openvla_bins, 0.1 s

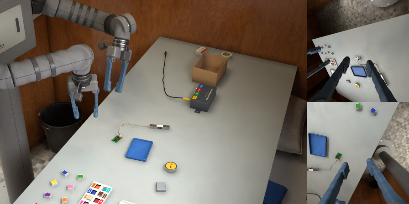R -245 39 1571, -2 75 67, -99 7 -11, 52. L -159 -56 1707, -18 98 7, 63 6 77, 47. Camera 1113, 4 -81 -58

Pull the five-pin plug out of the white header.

136 137 132 130 138 137 90 132 142 124 132 89 134 78
